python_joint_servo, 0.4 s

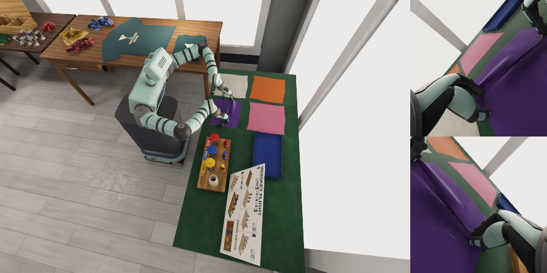R joints 116 50 -93 103 84 -83 116, 621 -64 18, 0 0 -100, 100 -6 0, 0, tips 13 32 105, 17 44 106, 5 44 106. L joints 107 64 -83 110 81 -79 98, 621 132 32, 2 0 -100, -100 6 -2, 32, tips 12 -17 104, 18 -62 105, 3 -61 105. Torso joints 89. Base. Camera 699 -796 1129, -15 47 -87, 98 19 -6
right.servo_j([2.020, 0.872, -1.618, 1.796, 1.463, -1.456, 2.017])
right.gripper.move(0.000)
right.move_thumb(0.013, 0.032, 0.105)
right.move_index(0.017, 0.044, 0.106)
right.move_middle(0.005, 0.044, 0.106)
left.servo_j([1.870, 1.116, -1.452, 1.912, 1.407, -1.378, 1.717])
left.gripper.move(0.032)
left.move_thumb(0.012, -0.017, 0.104)
left.move_index(0.018, -0.062, 0.105)
left.move_middle(0.003, -0.061, 0.105)
torso.move(0.089)
base.move(0.000, 0.000, 0.000)

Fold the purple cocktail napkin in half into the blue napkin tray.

right.servo_j([2.023, 0.874, -1.616, 1.795, 1.468, -1.458, 2.012])
right.move_thumb(0.016, 0.057, 0.095)
right.move_index(0.016, 0.026, 0.098)
right.move_middle(0.004, 0.035, 0.101)
left.servo_j([1.881, 1.121, -1.447, 1.912, 1.426, -1.386, 1.711])
left.move_index(0.017, -0.063, 0.106)
